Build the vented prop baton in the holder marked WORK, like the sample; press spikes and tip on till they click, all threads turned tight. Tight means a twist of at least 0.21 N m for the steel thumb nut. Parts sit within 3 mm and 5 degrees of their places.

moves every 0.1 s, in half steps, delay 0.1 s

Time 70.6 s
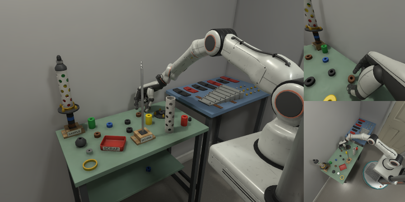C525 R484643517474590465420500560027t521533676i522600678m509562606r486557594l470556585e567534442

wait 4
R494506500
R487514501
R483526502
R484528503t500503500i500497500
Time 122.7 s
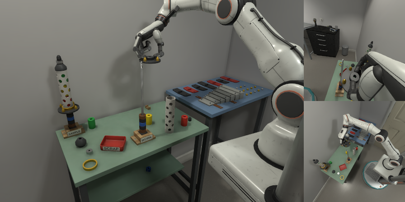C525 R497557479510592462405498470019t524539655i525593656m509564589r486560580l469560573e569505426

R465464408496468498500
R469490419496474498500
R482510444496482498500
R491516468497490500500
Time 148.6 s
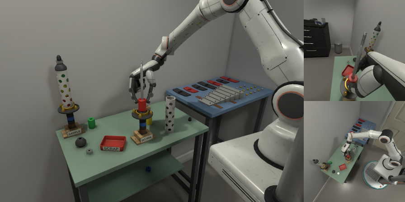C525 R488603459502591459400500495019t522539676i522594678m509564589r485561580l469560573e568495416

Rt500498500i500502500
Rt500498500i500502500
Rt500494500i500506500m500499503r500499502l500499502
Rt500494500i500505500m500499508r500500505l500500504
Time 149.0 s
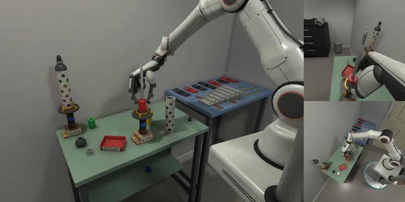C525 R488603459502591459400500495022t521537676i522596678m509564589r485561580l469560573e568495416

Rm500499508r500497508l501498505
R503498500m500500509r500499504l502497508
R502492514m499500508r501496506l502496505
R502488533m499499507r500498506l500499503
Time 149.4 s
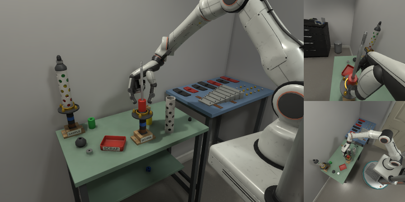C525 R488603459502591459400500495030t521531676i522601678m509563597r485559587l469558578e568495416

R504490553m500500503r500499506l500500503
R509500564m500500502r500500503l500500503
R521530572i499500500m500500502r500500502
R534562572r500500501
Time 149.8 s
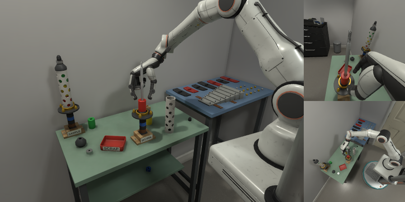C525 R489602469502591459400500495030t521531676i522602678m509562603r486557593l469556583e568501421

R540580574
R540580574
R537576569
R534574563503500500500
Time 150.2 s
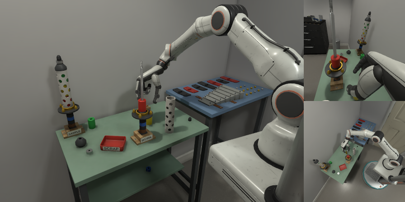C525 R496617486502591458400500495030t521531676i521602678m509562605r486557594l469556584e568517434

R524568551
R511558533
R499542514
R494526502
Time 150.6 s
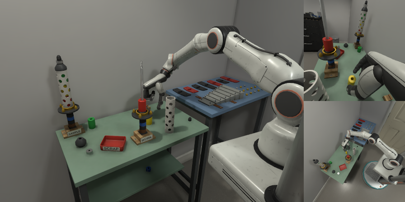C525 R501632497502591459400500495030t521531676i521602678m509562605r486557594l469556584e569534443

R495512497
R499502498
hold
hold
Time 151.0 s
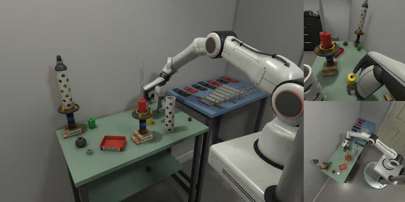C525 R500636497502591459400500495030t521531676i521602678m509562605r486557594l469556584e568537443

hold
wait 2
R500496497
hold
hold
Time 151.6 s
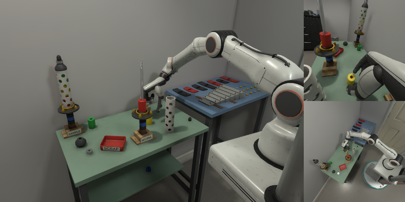C525 R499636497502591460400500495030t521531676i521602678m509562605r486557594l469556584e568536443

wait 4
R489514494
R479528489t500502500i500498500
R481536487t500504500i500495500
R489532494t500504500
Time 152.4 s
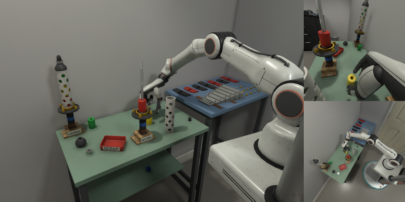C525 R497639496502591459400500495030t521531676i521602678m509562605r486557594l469556584e567538443

R497520497500500500500t500504500i500495500
R502508499t500503500i500495500
Rt500503500i500495500
R502498499t500503500i500495500
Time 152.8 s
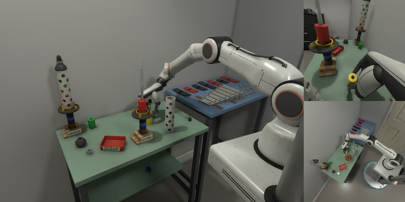C525 R496644496503591459400500495022t521536676i522597678m509562605r486557594l469556584e565542444

Rt500504500i500495500
Rt500499500i500499500
Rt500505499i500494498m500500499r500500499l501500499
Rt501511498i501489497m500500495r500500496l501501496
Rt501515496i502486496
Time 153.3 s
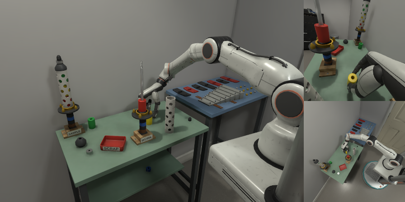C525 R495644496502591459400500495019t521537677i522593678m509562605r486557594l469556584e565542443

Rm500500495r500500496l501501496
Rt501515496i502485496m500500496r500500496l501501497
Rt501514497m500500496r500500496l501501497
Rm500500496r500501496l500501497
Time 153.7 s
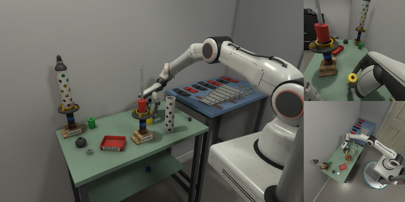C525 R496644496502591459400500495017t522539676i522592678m509562599r486557588l470557579e565542443

R502494499m500500496r500501496l500501497
R502478499m500500496r500501496l500501497
R502458499m500500496r500501496l500501497
R500438494500504500500m500501496l500501497
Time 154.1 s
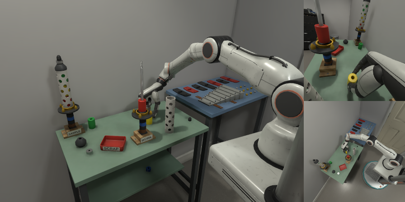C525 R496642496502591459400500495017t521539676i522592678m509562594r486558584l469558575e566541443

R499422487500510500500m500501497r499502498
R494404478500514500500
R491394471500518500500
R492384467500524500500m500501499r500502499
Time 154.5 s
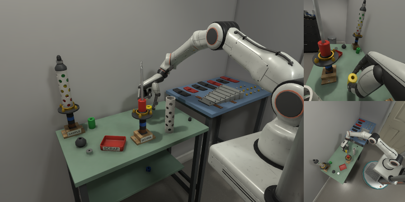C525 R495627493499591459400500502018t521539676i522592678m509563590r486559580l469559573e567525439

R494382466500526500500
R492376464500526500500
R492378464499526498500
R495374464497528500500
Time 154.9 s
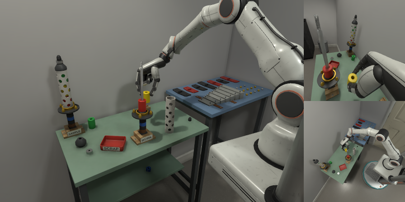C525 R492602486492592461402500521018t521539676i522592678m509564589r486561580l469559572e572502425

R497374466500528500500
R497374466500528500500
R495376461500528500500
R495376461500528500500
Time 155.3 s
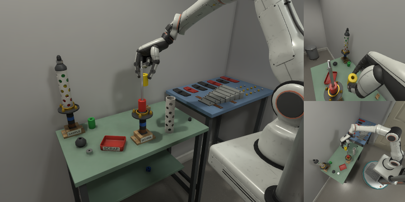C525 R491575479483592463409500541018t521539676i522592678m509564589r486561580l469559572e579485406

R497380460499528498500
R497384454499528498500
R499396450500526500500
R499420445500524500500
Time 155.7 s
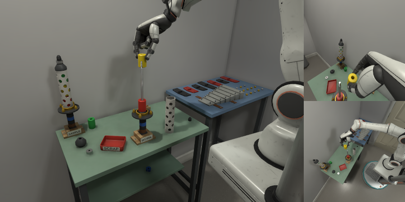C525 R489550470476591468420500560018t521539676i522592678m509564589r486561580l469559572e587475387

R502452445500520500500
R503484458500514500500
R503506476500508500500
R502510490
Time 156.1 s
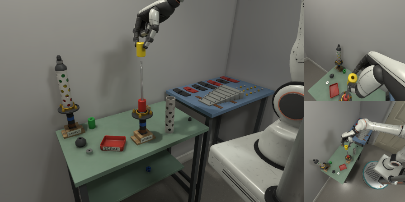C525 R489538460470592473431499572018t521539676i522592678m509564589r486561580l469559572e594472373

hold
R503498500
hold
hold
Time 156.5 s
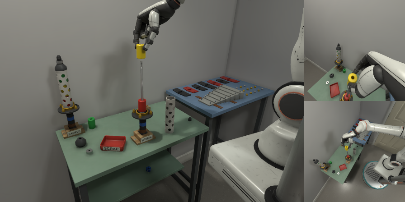C525 R489539459470591473432500573018t521539676i522592678m509564589r486561580l469559572e595472372

hold
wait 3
R502512499497500500500
R500528500
R500544500497500500500
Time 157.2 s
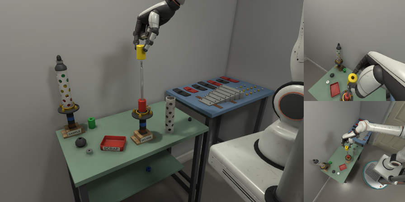C525 R489541459471591472432501573018t521539676i522592678m509564589r486561580l469559572e594472373

R502550499
R504558499
R504562499
R503580500
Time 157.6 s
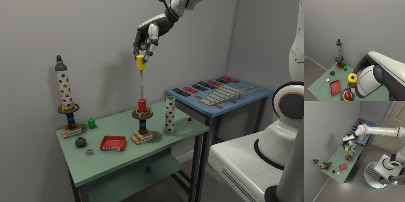C525 R489553459471591471432501573018t521539676i522592678m509564589r486561580l469559572e593472375

R502598499
R503604497
R503598497
R502578499
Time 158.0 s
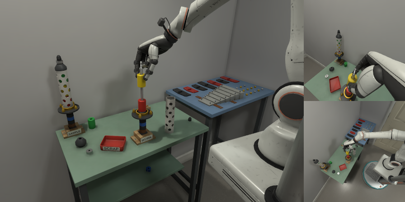C525 R489574459471591470432502573018t521539676i522592678m509564589r486561580l469559572e589473380

R503564497
R504542499
R504530499t500511498i501490498
R502512499t500504499i500496499
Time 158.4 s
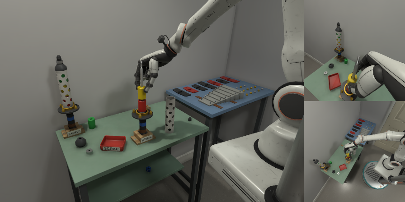C525 R489587459471591471432502573018t521538676i522592678m509564589r486561580l469559572e585475385

R502506499t500499500i500501500
R502500499
Rt500498500i500502500
Rt500498500i500502500
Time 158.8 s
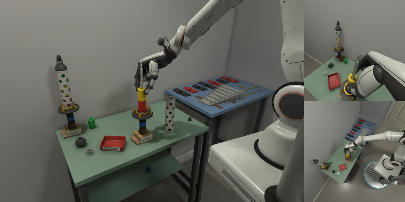C525 R489589459471591471432501573021t521537676i521594678m509564589r486561580l469559572e585475386

Rt500494500i500507500m500499502r500499502l500499502
Ri500507500m500499508r500498506l500500504
Rm500499508r500498505l500499505
Rm500500509r500498509l501497508
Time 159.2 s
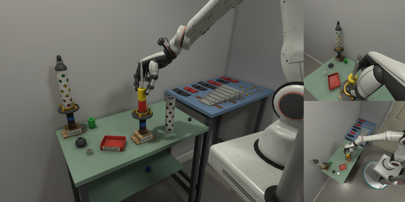C525 R489589459471591471432501573029t521531676i521601678m509563594r486559584l469559575e585475386

R504498502m500500508
R516492512m500500503r500499507l500499504
R528484526m499500503r500500503l501500502
R534480548497504497500m499500503r500500502l501500502
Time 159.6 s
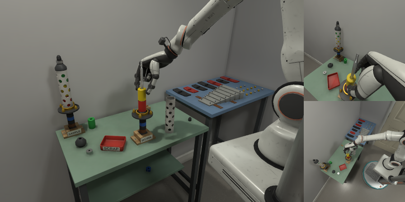C525 R491588461471591471432501573031t521530676i521602678m509563601r486558592l469556582e585475387

R524482564495510494500m500500503r500500501
R491494575495516491500m500500502l500499502
R454506578495520488500m500500502
R420518567494524487500
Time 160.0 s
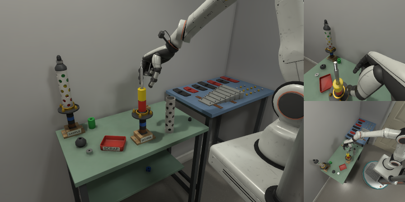C525 R492586475472591470439508579031t521530676i522602678m509562604r486557593l470555584e583477392

R400524553498528489500
R390528538502530490500
R386530528503528492500
R384534519503528495500
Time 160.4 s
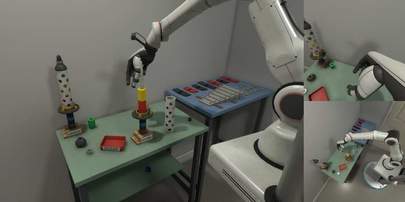C525 R471592486475593471456516589031t521530676i522602678m509562605r486557593l469555585e569487403

R379542513505530496500
R382554499507532499500
R392564489510532502500
R404572475512532505500
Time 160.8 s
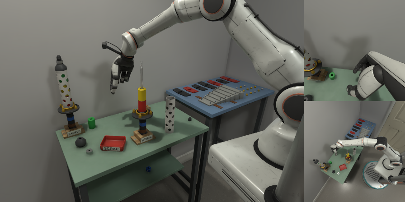C525 R446603489473594478477516596031t521530676i522602678m509562605r486557593l469555585e551501408

R417578466515530508500
R429580458515528511500
R435584456513526512500
R443582462512524511500
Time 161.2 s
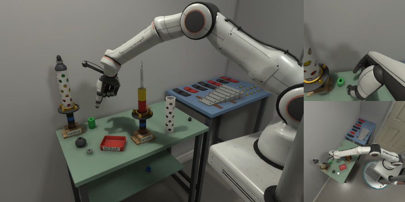C525 R428620483466594493498507600031t521530676i522602678m509562605r486557593l469555585e537513405

R454574471511520509500
R467558484509514508500
R479542494507508505500
R491520502
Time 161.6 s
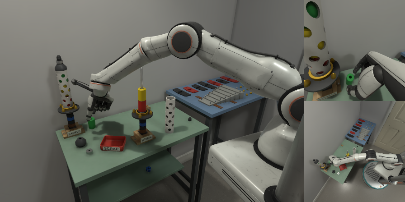C525 R419635479460592504511501599031t521530676i522602678m509562605r486557593l469555585e528527402

hold
R503498497
hold
hold
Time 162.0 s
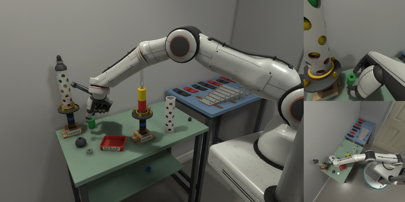C525 R418636479460591505512500599031t521530676i522602678m509562605r486557593l469555585e526530402

hold
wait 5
R498510513
R495524525t501503500i500497500
R499534523t501505500i500495500
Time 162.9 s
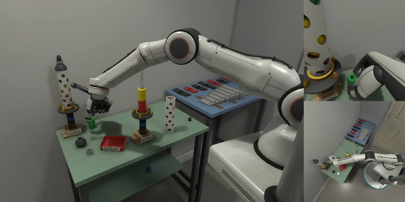C525 R418638481460592505512500599031t521530676i522602678m509562605r486557593l469555585e526531402

R499530511t500505500
R501518504501502502500t500504500i500495500
R501506502t500503500i500495500
Rt500503500i500495500
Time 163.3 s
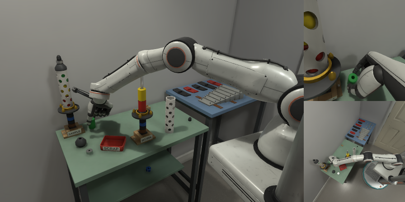C525 R417644484460591505512500599022t522536676i522597678m509562605r486557593l469555585e525538405

Rt500504500i500495500
Ri499499500
Ri500496499m500500499l501500499
R503496497t501508498i501490497m500500496r500500497l501501497
R503480497t501513497i502485496m500499495r500500496l501501496
